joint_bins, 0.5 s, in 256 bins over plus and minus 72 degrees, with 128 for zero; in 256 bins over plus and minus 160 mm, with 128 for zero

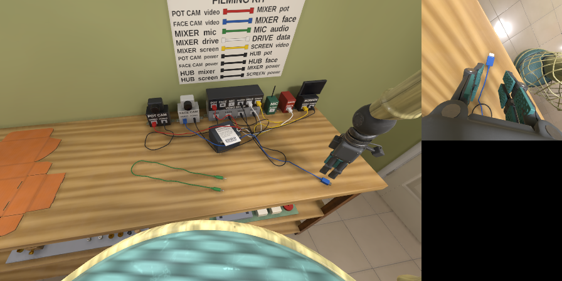R joints 156 18 -19 132 -27 -21 129, 498 -425 102, -1 -3 -100, -79 61 -1, 42. Torso joints 692. Base. Head 3 48. Camera 129 3 639, 67 3 -75, 5 -100 0

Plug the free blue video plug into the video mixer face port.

121 130 129 126 124 133 130 96 129 128 128 128 128 128
